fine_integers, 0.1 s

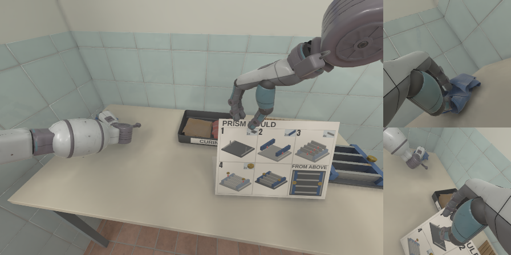R 554 -106 342, -1 0 -100, 78 63 0, 26, tips 22 34 153, 30 81 154, 6 81 154. L 846 567 39, 38 60 -71, -39 -59 -71, 18, tips 21 -39 153, 30 -77 155, 6 -77 155. Base. Head 6 40. Camera 211 8 589, 76 7 -64, 10 -100 0
55428,-10602,34180,-13551,-28268,4,2635,2153,3443,15309,2972,8100,15433,571,8135,15408,84582,56694,3936,-22731,6722,-2727,1774,2099,-3914,15325,2990,-7714,15456,588,-7741,15464,0,0,0,978,6994

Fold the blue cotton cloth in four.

55429,-10602,34181,-13551,-28267,5,2681,2151,3453,15309,2965,8147,15396,572,8229,15465,84673,56802,3735,-22732,6721,-2727,1939,2106,-3800,15340,2987,-7686,15503,589,-7804,15460,11,-3,0,975,6995
